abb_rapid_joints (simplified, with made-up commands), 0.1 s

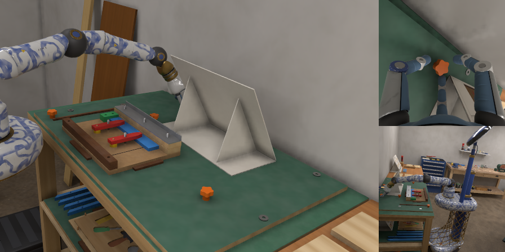R joints -22 76 -52 45 40 39 79, 833 -5 47, 55 -25 -80, 0 -95 30, 52, tips 0 -34 146, 30 17 146, -29 17 147. Torso joints 531. Base. Camera -131 -1149 593, 59 70 -39, 78 -62 8
MoveAbsJ [-22.5,76.3,-51.7,45.1,40.5,38.8,78.7], v10, fine, tool0;
g_MoveTo 51.9;
Set_thumb [0.0,-33.7,146.5];
Set_index [29.6,16.8,146.4];
Set_middle [-29.4,17.4,146.7];
Set_torso [531.3];
Set_base [0.0,0.0,0.0];

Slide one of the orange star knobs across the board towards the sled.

MoveAbsJ [-22.5,76.6,-51.5,45.2,40.6,38.3,78.8], v50, fine, tool0;
g_MoveTo 52.5;
Set_thumb [0.0,-33.1,146.4];
Set_index [29.7,16.8,146.4];
Set_middle [-30.1,17.4,146.3];
